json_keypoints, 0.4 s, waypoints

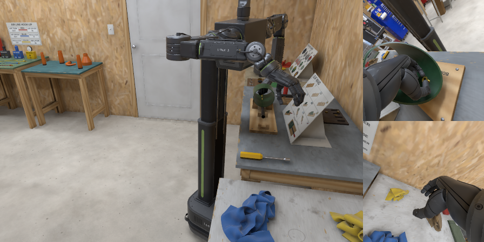R 461 -436 1252, 21 0 -98, 98 1 21, 45, tips 12 11 105, 18 67 105, 3 68 105, -11 68 102, -23 70 92. L 53 361 948, -2 1 -100, 19 98 1, 5, tips 14 -26 91, 15 -49 92, 5 -37 56, -8 -35 50, -18 -34 45. Base. Camera 703 -1320 1595, -57 70 -43, 78 62 -3
{"right": {"points": [435.8, -436.3, 1369.1, 429.3, -436.6, 1245.0, 492.5, -436.3, 1258.5], "thumb": [12.4, 10.6, 104.7], "index": [17.7, 67.5, 105.5], "middle": [3.0, 68.2, 105.3], "ring": [-10.6, 68.5, 102.3], "little": [-23.4, 69.7, 91.7]}, "left": {"points": [55.4, 359.7, 1068.4, 55.1, 373.4, 948.5, 50.3, 349.2, 948.3], "thumb": [14.3, -25.6, 90.6], "index": [15.2, -48.7, 91.7], "middle": [5.2, -37.2, 56.3], "ring": [-8.0, -34.6, 49.8], "little": [-18.2, -34.5, 45.1]}, "base": [0.0, 0.0, 0.000]}

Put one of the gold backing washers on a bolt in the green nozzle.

{"right": {"points": [435.7, -436.3, 1369.1, 429.2, -436.7, 1245.0, 492.3, -436.3, 1258.4], "thumb": [12.4, 10.7, 104.7], "middle": [3.0, 68.0, 105.3], "ring": [-10.6, 68.3, 102.3]}, "left": {"points": [55.3, 360.2, 1056.8, 54.6, 371.7, 936.9, 50.7, 352.1, 936.7], "thumb": [14.5, -28.7, 89.4], "index": [15.5, -45.7, 90.2], "middle": [5.2, -37.3, 56.5], "little": [-17.9, -34.8, 44.3]}, "base": [-0.1, 0.1, 0.000]}
